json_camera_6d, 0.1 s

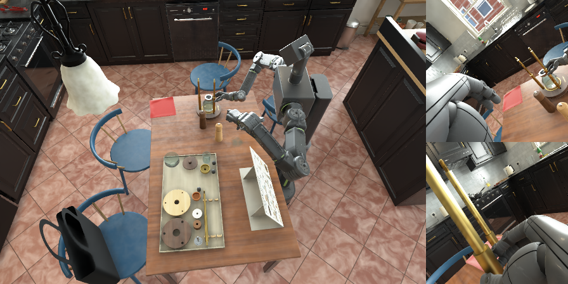R 8 -309 1860, -82 56 -7, -54 -73 42, 12, tips 13 26 104, 18 51 105, 4 51 105, -11 50 102, -23 47 92. L 104 -101 1264, -12 38 92, 47 84 -29, 67, tips 13 1 105, 20 -79 105, 6 -79 105, -9 -34 55, -18 -33 50. Base. Camera 1516, 0 -58 -81
{"right": {"position": [0.008, -0.309, 1.860], "rotation": [-0.181, -0.386, -0.904, -0.537, -0.731, 0.420], "gripper": 0.012, "thumb": [0.013, 0.026, 0.104], "index": [0.018, 0.051, 0.105], "middle": [0.004, 0.051, 0.105], "ring": [-0.011, 0.050, 0.102], "little": [-0.023, 0.047, 0.092]}, "left": {"position": [0.104, -0.101, 1.264], "rotation": [0.877, -0.393, 0.277, 0.466, 0.838, -0.285], "gripper": 0.067, "thumb": [0.013, 0.001, 0.105], "index": [0.020, -0.079, 0.105], "middle": [0.006, -0.079, 0.105], "ring": [-0.009, -0.034, 0.055], "little": [-0.018, -0.033, 0.050]}, "base": [0.000, 0.000, 0.000]}

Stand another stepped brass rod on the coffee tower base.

{"right": {"position": [0.007, -0.307, 1.866], "rotation": [-0.190, -0.366, -0.911, -0.544, -0.733, 0.408], "gripper": 0.000, "thumb": [0.013, 0.043, 0.098], "index": [0.017, 0.044, 0.103], "middle": [0.004, 0.042, 0.101], "ring": [-0.010, 0.048, 0.102], "little": [-0.023, 0.047, 0.092]}, "left": {"position": [0.104, -0.101, 1.264], "rotation": [0.877, -0.393, 0.278, 0.466, 0.838, -0.286], "gripper": 0.067, "thumb": [0.013, 0.001, 0.105], "index": [0.019, -0.079, 0.105], "middle": [0.006, -0.079, 0.105], "ring": [-0.009, -0.034, 0.055], "little": [-0.018, -0.033, 0.050]}, "base": [0.000, 0.000, 0.000]}
